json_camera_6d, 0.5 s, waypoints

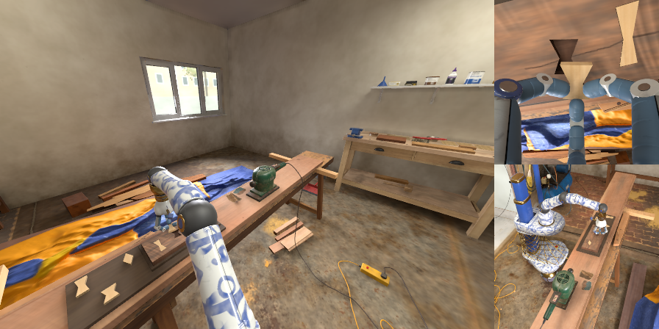R -343 276 738, 0 92 39, -99 5 -10, 16, tips 0 -17 133, 14 9 132, -13 8 132. Base. Head -49 23. Camera 685, 0 -92 -39
{"arm": {"position": [-0.343, 0.276, 0.738], "rotation": [0.110, 0.385, -0.916, -0.994, 0.047, -0.100], "gripper": 0.016, "thumb": [0.000, -0.017, 0.133], "index": [0.014, 0.009, 0.132], "middle": [-0.013, 0.008, 0.132]}, "base": [0.000, 0.000, 0.000], "head": [-0.855, 0.404]}

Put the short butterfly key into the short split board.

{"arm": {"position": [-0.326, 0.288, 0.737], "rotation": [0.135, 0.392, -0.910, -0.991, 0.072, -0.115], "gripper": 0.002, "thumb": [0.000, -0.015, 0.131], "index": [0.011, 0.006, 0.130], "middle": [-0.010, 0.004, 0.130]}, "base": [0.000, 0.000, 0.000], "head": [-0.855, 0.404]}
